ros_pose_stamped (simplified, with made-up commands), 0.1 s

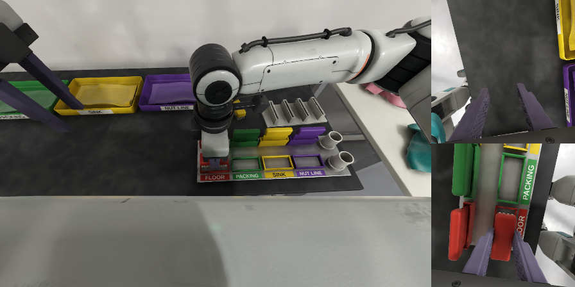R 316 4 76, -1 0 -100, -100 -5 1, 33. L 347 311 222, 0 0 -100, 100 1 0, 50. Base. Head 0 60. Camera 137 0 465, 50 0 -87, 0 -100 0
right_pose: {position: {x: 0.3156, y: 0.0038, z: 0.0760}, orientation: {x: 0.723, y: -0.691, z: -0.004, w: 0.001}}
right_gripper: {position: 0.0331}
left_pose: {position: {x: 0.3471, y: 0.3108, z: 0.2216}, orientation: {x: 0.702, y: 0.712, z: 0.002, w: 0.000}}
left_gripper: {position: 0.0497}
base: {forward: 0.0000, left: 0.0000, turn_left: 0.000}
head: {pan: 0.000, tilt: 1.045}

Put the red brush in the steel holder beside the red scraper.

right_pose: {position: {x: 0.3156, y: 0.0038, z: 0.0690}, orientation: {x: 0.723, y: -0.691, z: -0.004, w: 0.000}}
right_gripper: {position: 0.0254}
left_pose: {position: {x: 0.3473, y: 0.3109, z: 0.2214}, orientation: {x: 0.702, y: 0.712, z: 0.002, w: 0.000}}
